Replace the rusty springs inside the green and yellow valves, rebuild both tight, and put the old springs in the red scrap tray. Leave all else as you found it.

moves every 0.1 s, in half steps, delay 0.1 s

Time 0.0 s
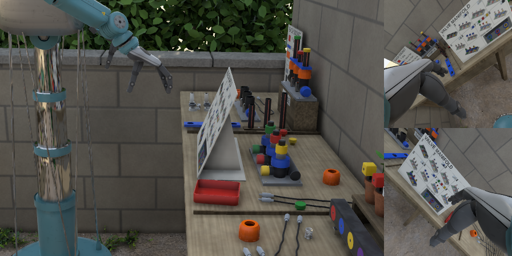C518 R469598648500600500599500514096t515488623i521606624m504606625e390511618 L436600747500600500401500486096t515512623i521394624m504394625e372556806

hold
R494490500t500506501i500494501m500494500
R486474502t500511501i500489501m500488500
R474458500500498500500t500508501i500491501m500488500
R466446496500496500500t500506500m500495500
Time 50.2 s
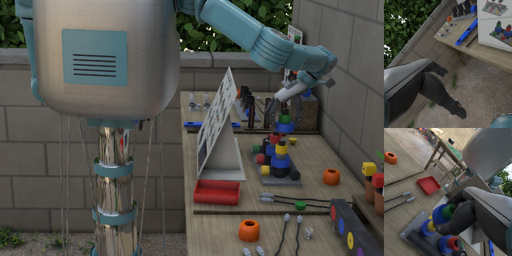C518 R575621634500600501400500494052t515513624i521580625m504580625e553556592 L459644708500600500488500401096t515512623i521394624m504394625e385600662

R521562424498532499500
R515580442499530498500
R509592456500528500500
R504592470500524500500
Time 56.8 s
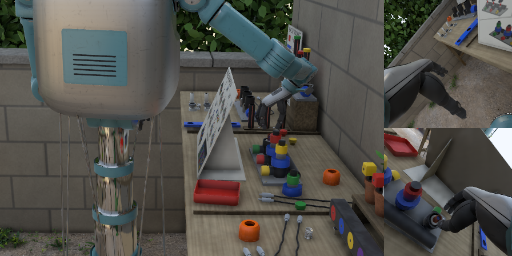C518 R572639691500600500400500497031t515524624i521570626m504570626e563570638 L459644708500600500488500401096t515512623i521394624m504394625e385600662

R499530502
R499528502
R498526501
R500522500
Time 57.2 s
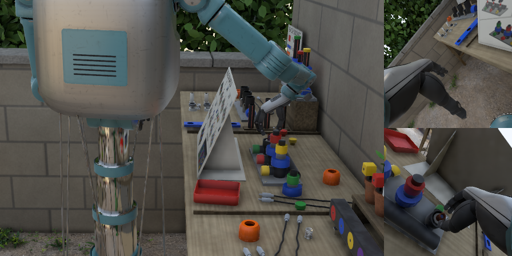C518 R572645691500600500400500497031t515524624i521570626m504570626e562572641 L459644708500600500488500401096t515512623i521394624m504394625e385600662

R500514500
hold
hold
Rt500503500i500496500m500496500
Rt500506500i500494500m500494500
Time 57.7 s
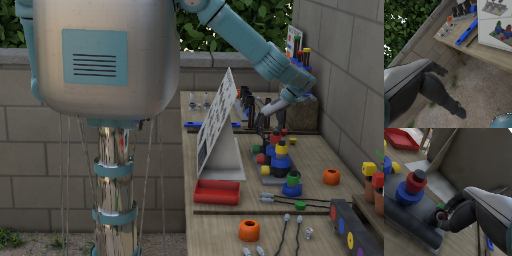C518 R572647691500600500400500497031t515524624i521570626m504570626e561573642 L459644708500600500488500401096t515512623i521394624m504394625e385600662

Ri500494500m500494500
Rt500505500i500494500m500494500
Rt500504500i500494500m500494500
Rt500504500i500494500m500494500
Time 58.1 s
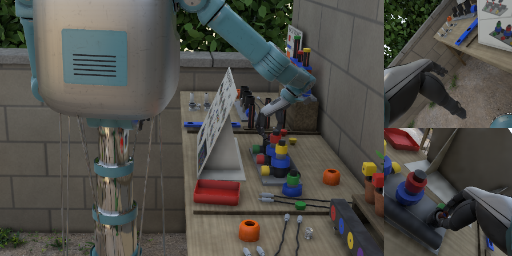C518 R572647691500600500400500497019t515529624i521564626m504564626e561573642 L459644708500600500488500401096t515512623i521394624m504394625e385600662

Rt500502500i500498500m500494500
Rt500500499i500499499m500494499
Rm500494499
Rt500502499i500497499m500499499
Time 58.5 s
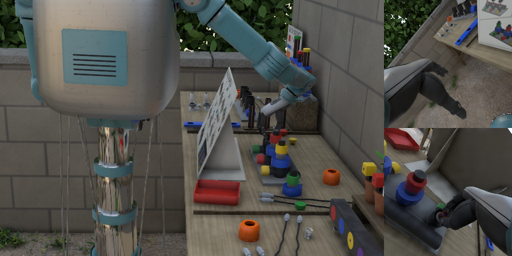C518 R572647691500600500400500497013t515530625i521561626m504556626e561573642 L459644708500600500488500401096t515512623i521394624m504394625e385600662

Rt500507499i500495499m500500499
Rt501510498i500493498m500499499
Rt500507499i500495499m500499500
Rt501505499
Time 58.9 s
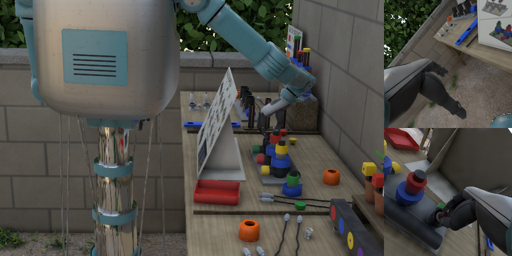C518 R572647691500600500400500497011t515532624i521560626m504555625e561573642 L459644708500600500488500401096t515512623i521394624m504394625e385600662

Rt501506499
Rt501507498i499493498m500498499
Rt501508498
R500498500
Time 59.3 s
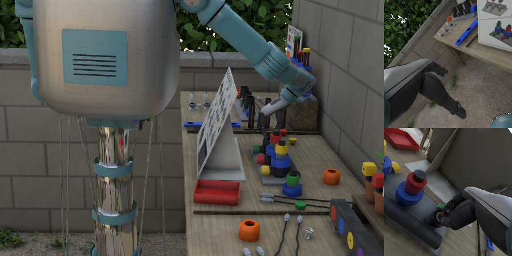C518 R572647691500600500400500497011t515532624i522560626m504554625e561573642 L459644708500600500488500401096t515512623i521394624m504394625e385600662

R500486500
R500474500
R499466496500504500500
R497462490500510500500
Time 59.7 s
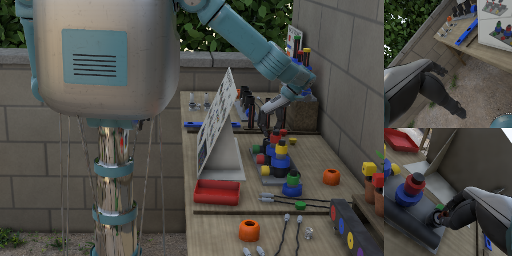C518 R572645691500600500400500497010t515532624i521560626m504554625e561572641 L459644708500600500488500401096t515512623i521394624m504394625e385600662

R493454481500524500500
R488446470500536500500
R487438454500542500500t501508498
R488436439501544502500t502509497i499492497
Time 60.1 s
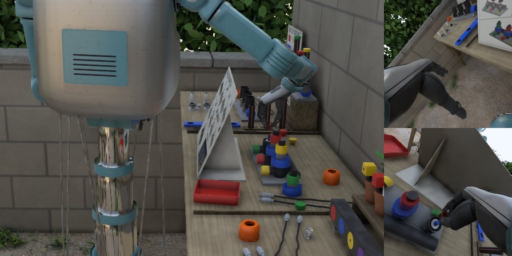C518 R570635688501600500401501513010t515532624i521560626m504554625e564568628 L459644708500600500488500401096t515512623i521394624m504394625e385600662

R491440428501542502500t502511497i499491497
R495444419499540502500
R497446414498538501500
R497446412500538500500
